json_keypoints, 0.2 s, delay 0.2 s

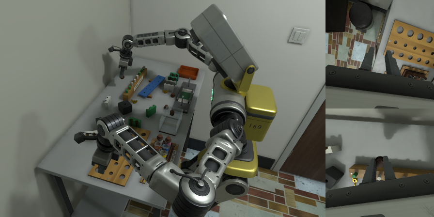R 621 -305 104, 21 4 -98, 22 -98 1, 17. L 436 361 170, 21 -1 -98, 0 -100 1, 27. Base. Camera 179 792 833, 13 -76 -64, -97 -22 6
{"right": {"points": [596.3, -309.8, 221.0, 617.1, -286.8, 103.6, 625.3, -323.2, 103.8]}, "left": {"points": [411.3, 361.6, 287.2, 436.2, 336.9, 170.1, 436.4, 384.2, 169.7]}, "base": [0.0, 0.0, 0.000]}

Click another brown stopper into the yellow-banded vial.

{"right": {"points": [532.2, -225.0, 256.1, 554.2, -209.4, 138.8, 559.3, -228.7, 138.9]}, "left": {"points": [411.3, 361.6, 287.4, 436.2, 336.9, 170.2, 436.4, 384.2, 169.8]}}
